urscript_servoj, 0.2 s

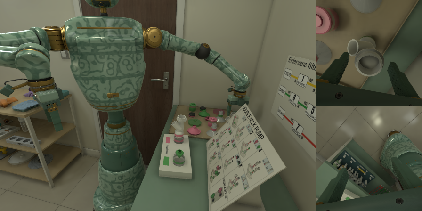R joints 87 47 -92 112 116 -101 156, 420 -198 1090, 1 3 -100, -87 -49 -3, 80. L joints 13 80 -47 50 124 -66 -36, 239 721 912, 0 0 -100, 25 97 0, 72. Torso joints 465. Base. Camera 976 12 1366, -88 25 -40, 27 96 0
servoj([1.5184, 0.8264, -1.6063, 1.9468, 2.0197, -1.7632, 2.7281]) # right
rq_move(70) # right
servoj([0.2325, 1.3898, -0.8177, 0.8759, 2.1701, -1.1583, -0.6306]) # left
rq_move(89) # left
set_torso([0.465])
set_base([0.000, 0.000, 0.0000])

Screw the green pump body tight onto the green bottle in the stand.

servoj([0.2401, 1.3678, -0.8142, 0.8497, 2.1589, -1.1593, -0.6480]) # left
set_base([0.000, 0.000, -0.0001])
